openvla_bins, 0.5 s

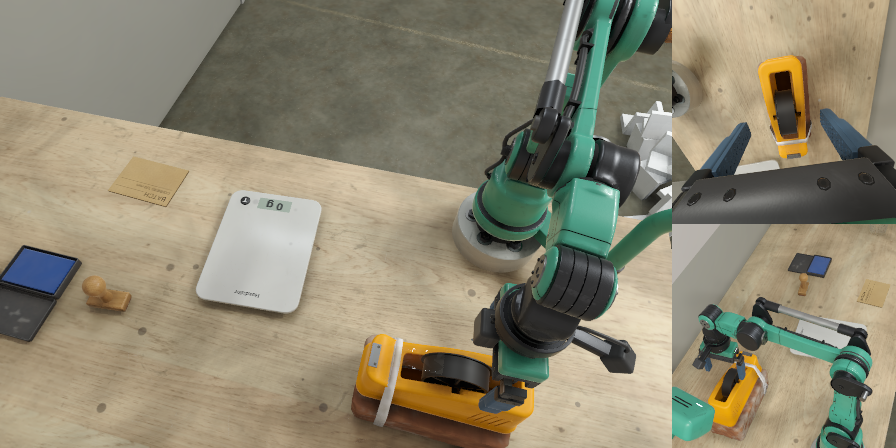R 158 136 438, 1 54 84, -23 82 -53, 76. Camera 661, -1 -54 -84

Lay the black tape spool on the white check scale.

127 130 131 128 128 129 181
